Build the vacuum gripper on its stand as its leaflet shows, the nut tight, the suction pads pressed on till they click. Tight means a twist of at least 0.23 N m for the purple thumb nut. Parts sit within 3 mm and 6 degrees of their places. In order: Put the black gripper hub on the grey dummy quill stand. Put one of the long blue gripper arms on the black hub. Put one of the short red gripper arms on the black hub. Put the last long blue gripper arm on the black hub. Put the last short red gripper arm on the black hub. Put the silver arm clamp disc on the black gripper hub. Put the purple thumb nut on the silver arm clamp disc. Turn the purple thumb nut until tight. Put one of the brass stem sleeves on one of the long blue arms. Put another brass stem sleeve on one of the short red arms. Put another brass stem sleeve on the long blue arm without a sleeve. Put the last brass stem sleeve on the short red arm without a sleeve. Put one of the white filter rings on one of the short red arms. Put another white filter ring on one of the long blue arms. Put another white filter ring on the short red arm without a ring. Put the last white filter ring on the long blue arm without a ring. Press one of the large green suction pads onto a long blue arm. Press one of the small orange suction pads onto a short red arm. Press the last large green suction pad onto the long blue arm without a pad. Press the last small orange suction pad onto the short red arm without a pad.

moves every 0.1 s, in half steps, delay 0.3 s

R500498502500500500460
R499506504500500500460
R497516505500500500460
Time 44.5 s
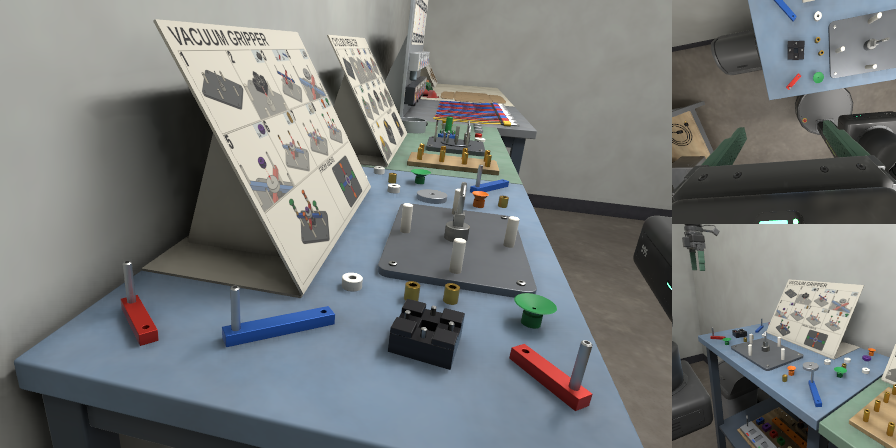C521 R556486317500600500531500595110e627403372

R492532510
R483548516500502500500
R471566525500504500474
R464578531
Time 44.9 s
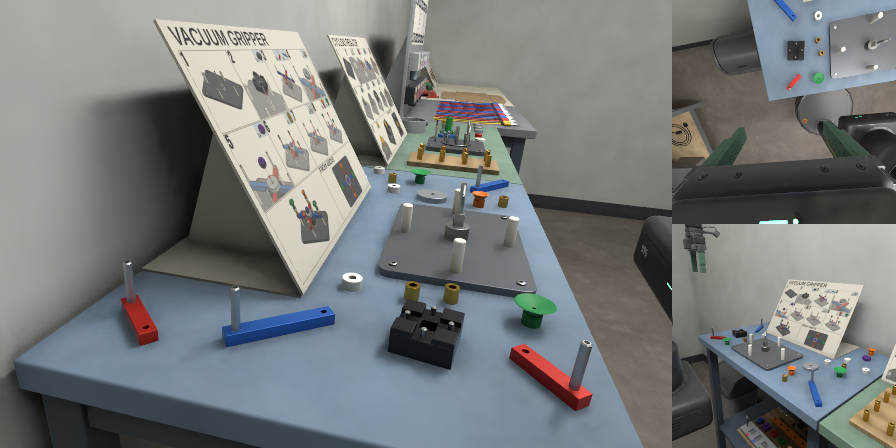C521 R555489318500600500531500595094e626404371

R459586536498502500500
R457586536498504500500
R457586536500504502500
R459586536500504502500
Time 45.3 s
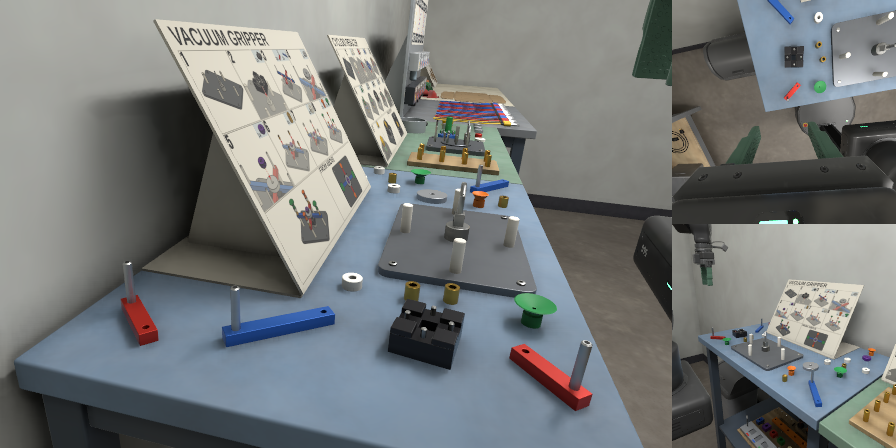C521 R547505324501600500533500594068e618406367

R457584536
R457584538500504500500
R459582536
R460578533500504502500
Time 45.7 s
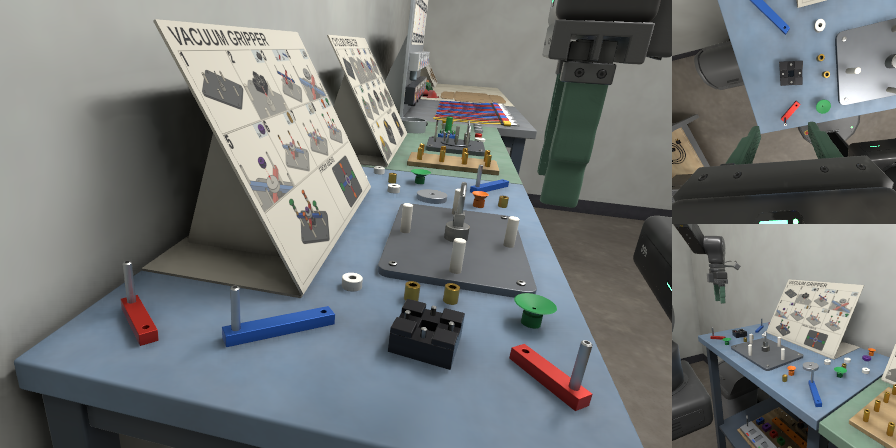C521 R538524331500600500535500593068e606411362

R466568530
R471560525
R478548519500502500500
R483538516
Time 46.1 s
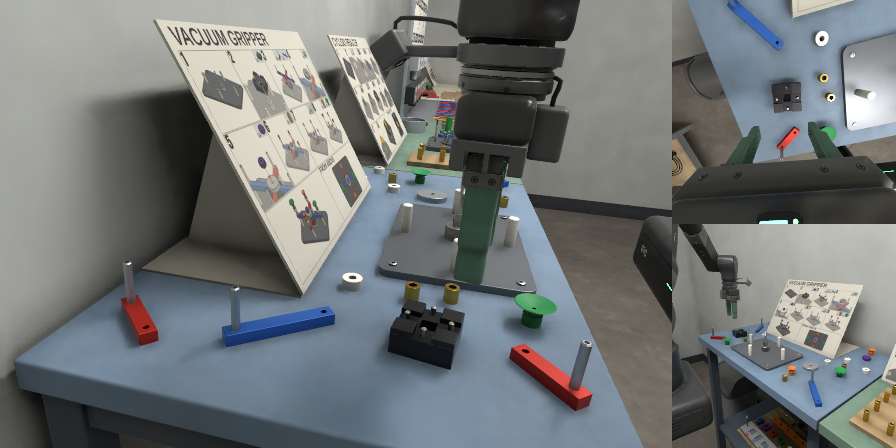C521 R529541338500600500538500593068e593418358

R490528510
R497518505
R500508502
R502502502
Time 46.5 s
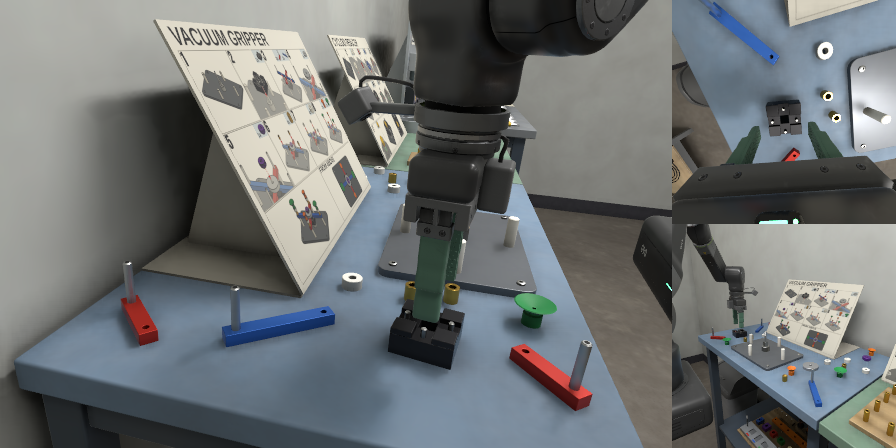C521 R525550341501600500539500592068e585423357

hold
hold
hold
hold
R504498501
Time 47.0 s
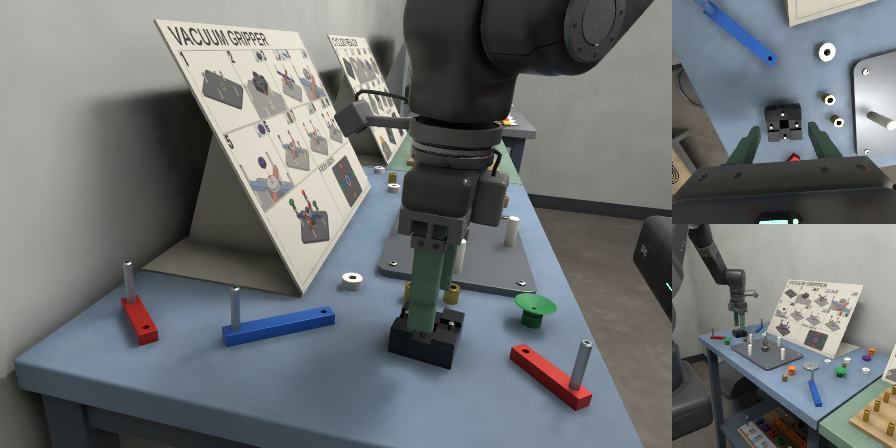C521 R525551342501600500539500592068e585424356

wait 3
R500506502
R501518504
R502530502
R502532502498500502500
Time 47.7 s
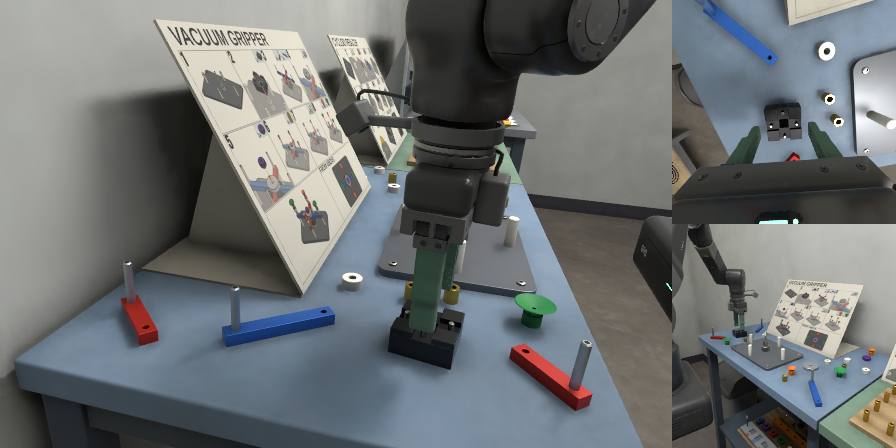C521 R525551342500600500539500592068e584424356

R502526502
R500516502
hold
R502502502
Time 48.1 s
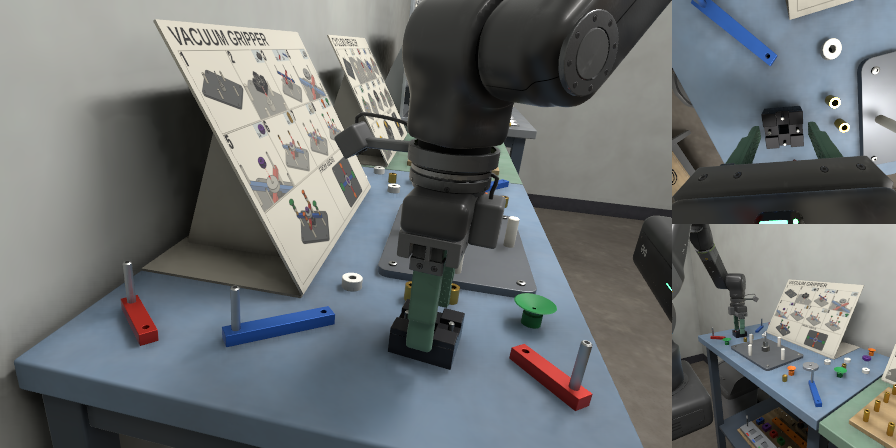C521 R525558342500600500539500592068e581427355

hold
hold
R502498500500500500479
hold
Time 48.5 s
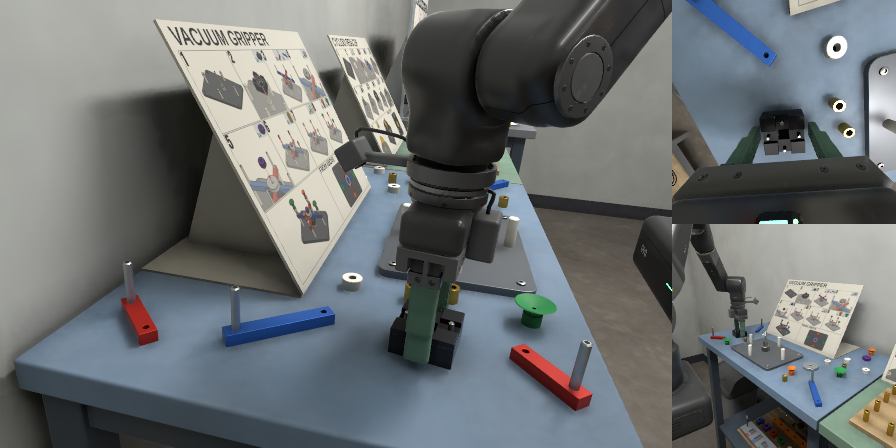C521 R525560342500600500539501592068e581427354

hold
hold
hold
hold
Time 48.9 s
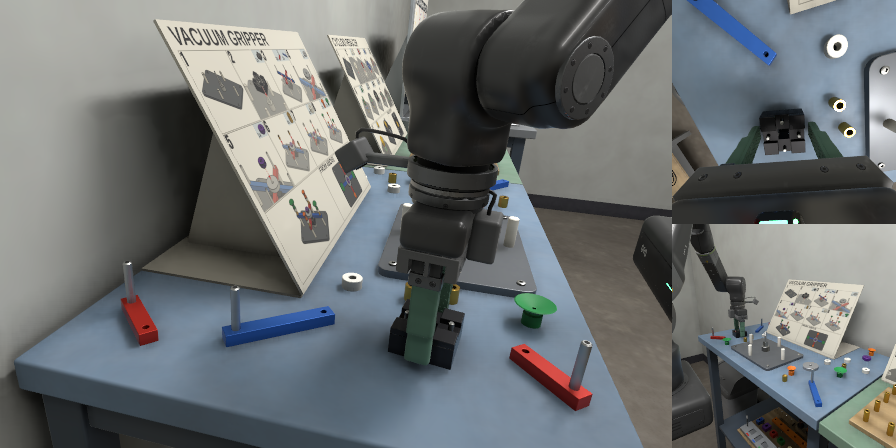C521 R525559342500600500539500592056e581427354

R502496502
R502488502
R503476505
R509462521
R515450542500498500500
R522446563500494500500
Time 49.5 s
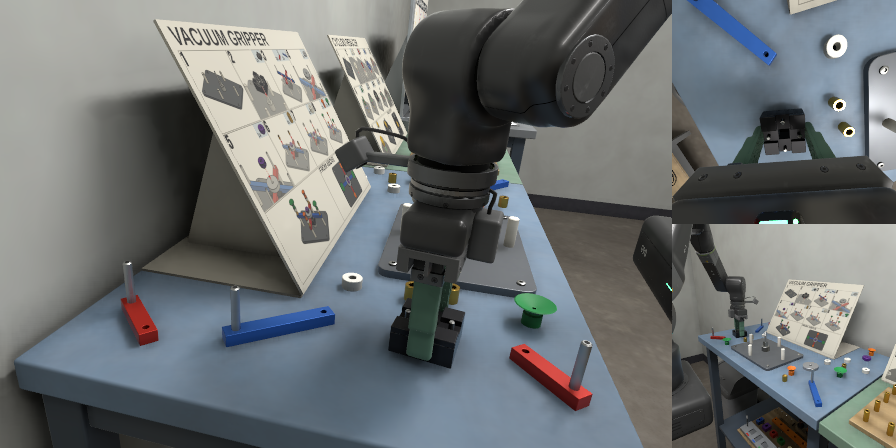C521 R525559342500600500539500592056e581427354

R528448580500494500500
R534452587500494500500
R535456591502492500500
R533458591502492500500
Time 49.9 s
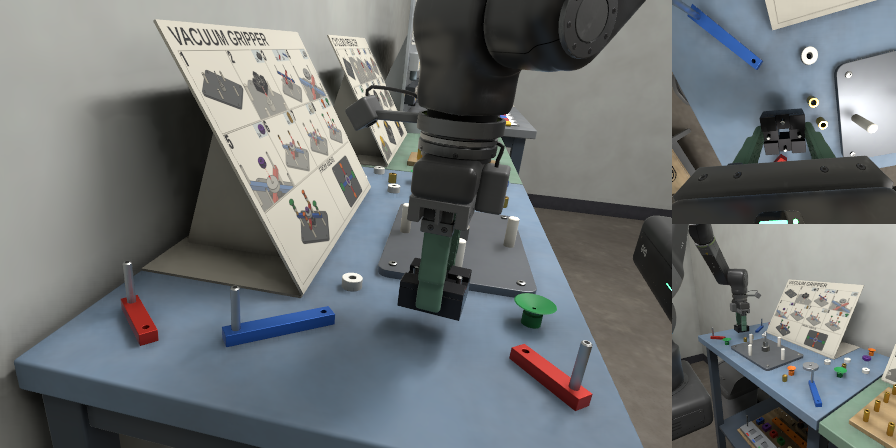C521 R528548352500600499536501593056e589418364

R533460591502494500500
R533464591500494500500
R532468589500492500500
R531472583502492500500
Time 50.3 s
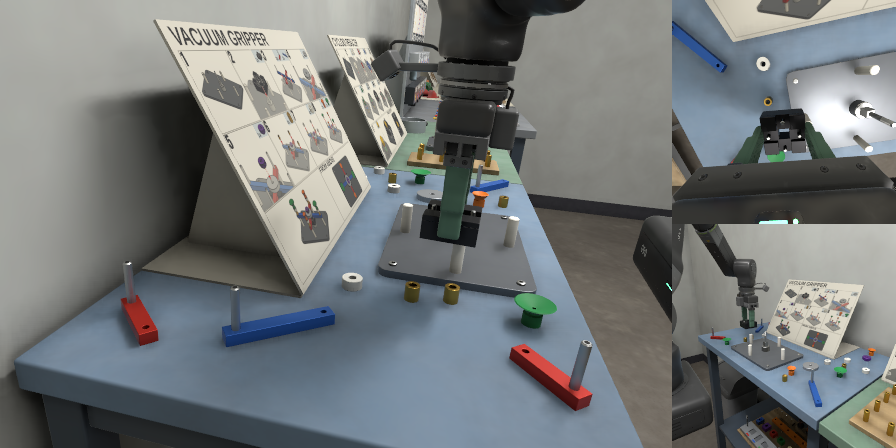C521 R535539371500600499532501595056e599411375

R527478574502494500500
R522484563502496500500
R520490555500496500500
R515500542
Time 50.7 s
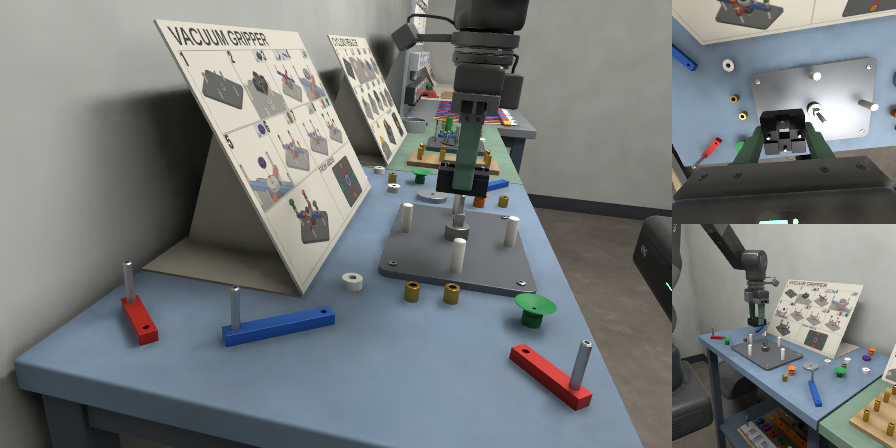C521 R542533389500600500526500596056e606407383

R510508528502498500500
R505510515502498500500
R503508505
R502504502
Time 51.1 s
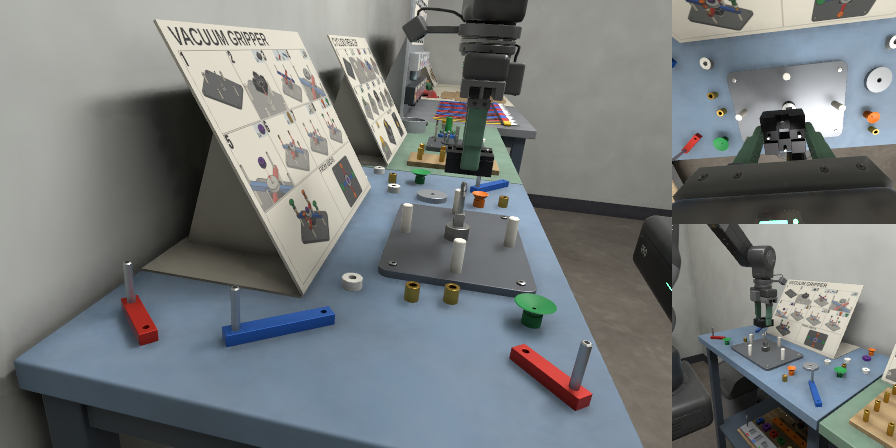C521 R545533399500600499524501597056e608407387

hold
hold
R502508500
R502520500
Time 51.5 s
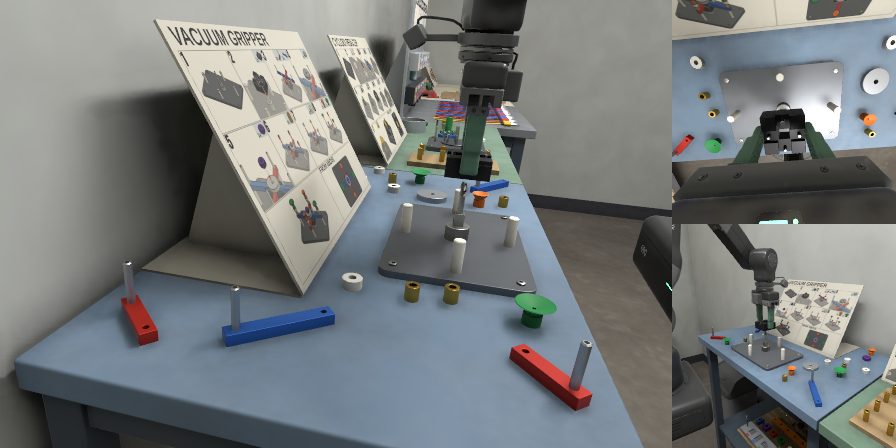C521 R546534401500600500523500597056e607407387

R500536500
R500546498
R502546500
R502536500
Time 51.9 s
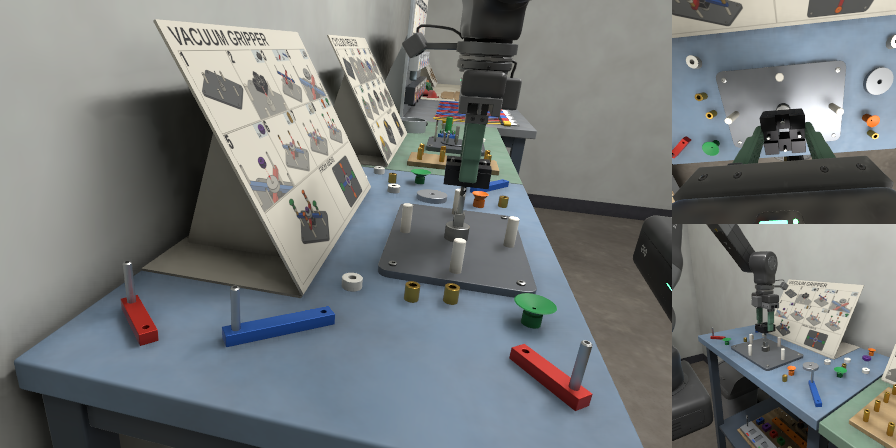C521 R546539401500600500524500597056e603409387

R502522502
R502516500
R502516500
R502520500
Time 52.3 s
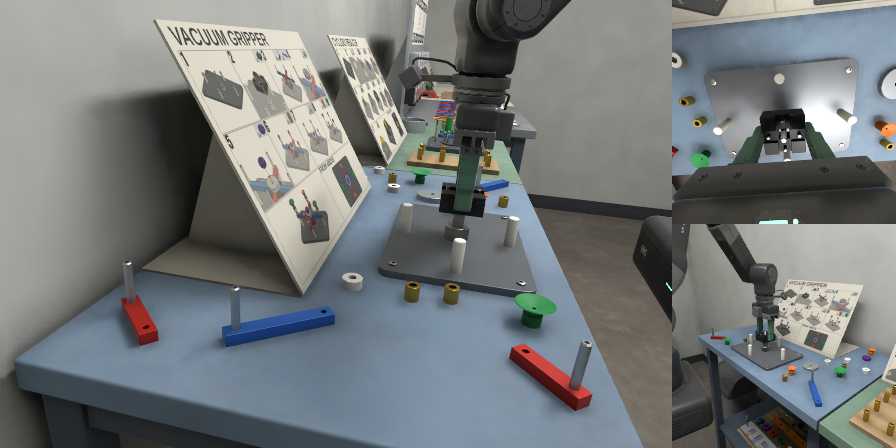C521 R545547400500600500524500597056e597411386

R502518502
R502512500
R502504500
hold
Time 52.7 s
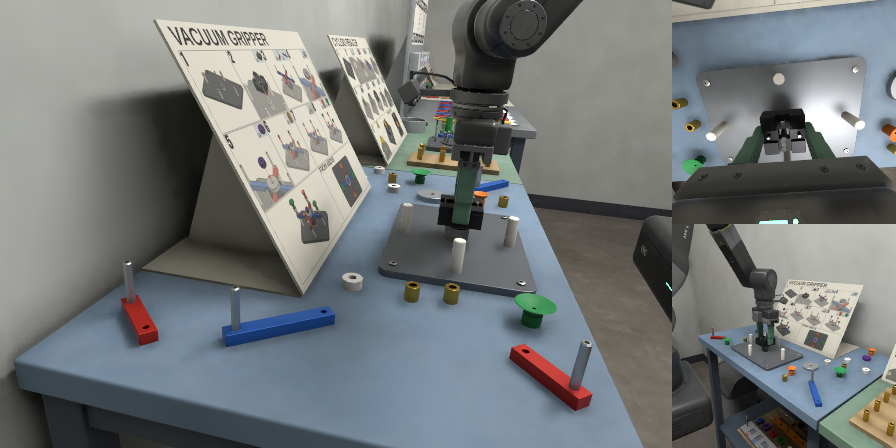C521 R546551400500600500524500597056e593413386

hold
R502500502500500500514
R502500502500500500512
hold
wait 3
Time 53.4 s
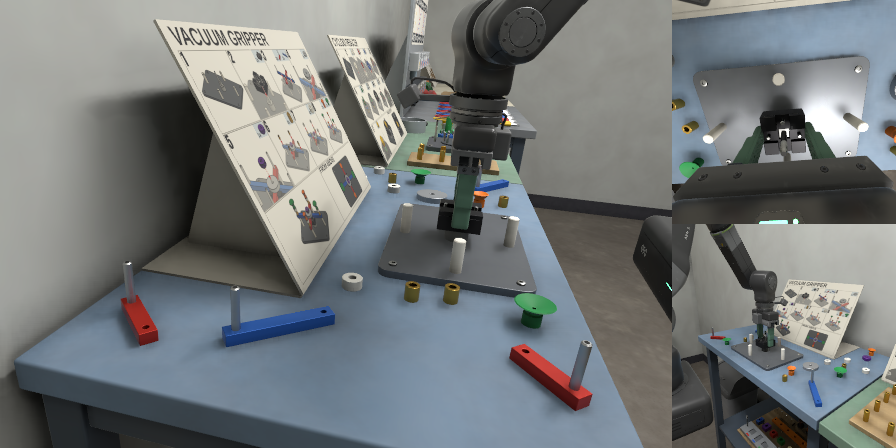C521 R546552400500600500523500597056e591414386

R500494500
R502484500
R502464500
R502440502
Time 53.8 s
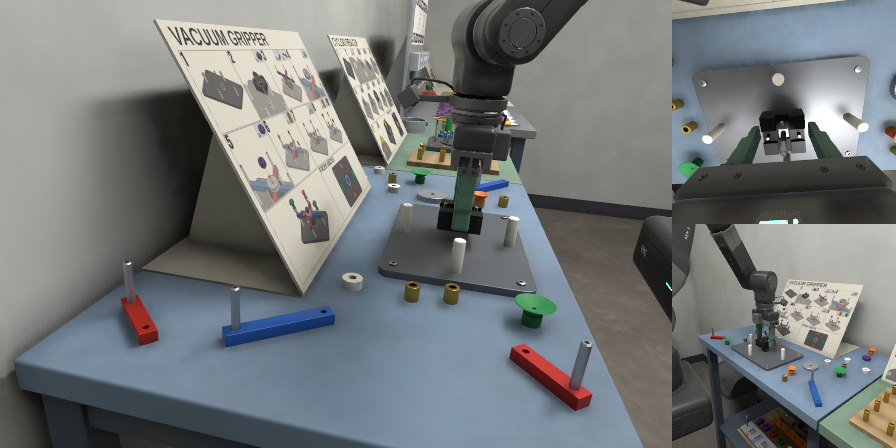C521 R546552401500600500524500597068e591414386

R510426516500494500500
R522426542500484500500
R536444568500476500500
R543470585500470500500
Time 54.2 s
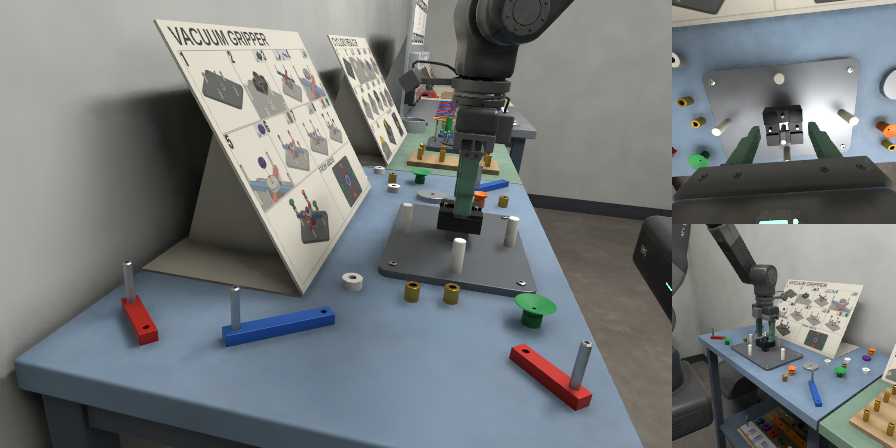C521 R546543401500600500523500597068e601409387

R548492594500468500500
R548506596502466500500
R548514596502466500500
R548520596502466500500
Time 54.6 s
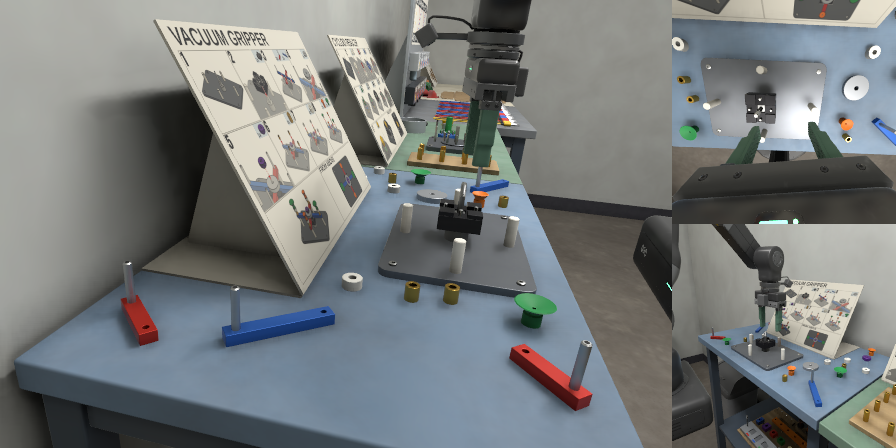C521 R553533416499600499505501600068e611406393

R548524596502468500500
R548528594502468500500
R548530594502468500500
R548530594502468500500
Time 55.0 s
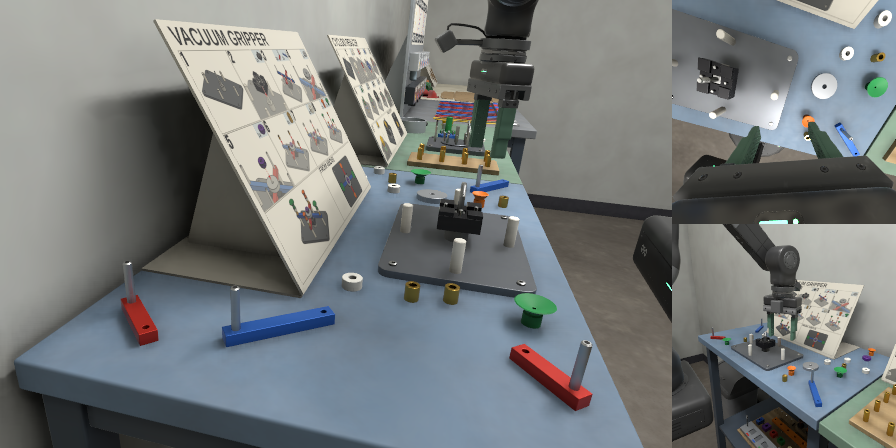C521 R563536436499600499480501598068e611407402

R547530592502468500500
R544532587502468500500
R540532577502472498500
R534530568502476500500
